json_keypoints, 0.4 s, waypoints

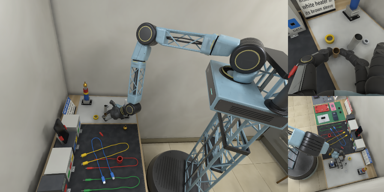R 745 9 834, 74 -12 -66, -16 -99 0, 15, tips 0 -20 175, 30 118 163, 0 18 178, -30 121 160. Camera 399 788 1752, 9 -77 -63, -96 -24 16
{"arm": {"points": [655.3, 23.4, 913.0, 747.4, 26.8, 834.2, 741.9, -7.9, 834.0], "thumb": [0.0, -20.4, 175.5], "index": [30.3, 117.5, 163.2], "middle": [0.0, 18.0, 177.5], "ring": [-30.3, 121.3, 159.9]}}

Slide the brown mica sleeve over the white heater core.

{"arm": {"points": [653.5, 23.4, 960.8, 744.9, 18.3, 882.5, 741.5, -1.5, 882.4], "thumb": [0.0, -12.9, 172.6], "index": [30.3, 109.5, 168.7], "middle": [0.0, 4.1, 172.3], "ring": [-30.3, 108.0, 169.6]}}
